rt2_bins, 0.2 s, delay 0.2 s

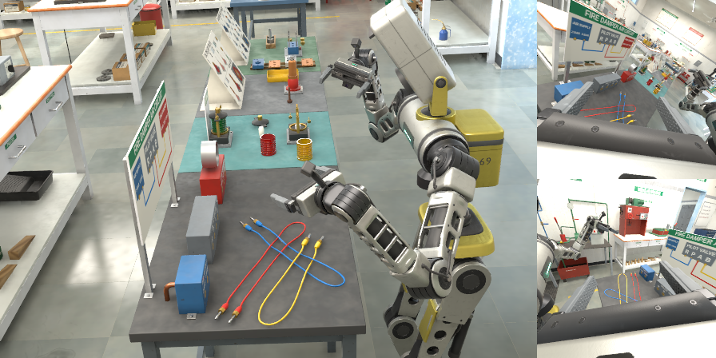R 264 -220 430, 48 87 -11, 86 -43 29, 110. L 438 315 396, 46 -87 -20, -82 -50 27, 110. Base. Camera 515 1625 1088, -1 -89 -46, -100 4 -6

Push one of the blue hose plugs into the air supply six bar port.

0 128 128 128 128 128 128 0 128 128 128 128 128 128 0 128 128 148
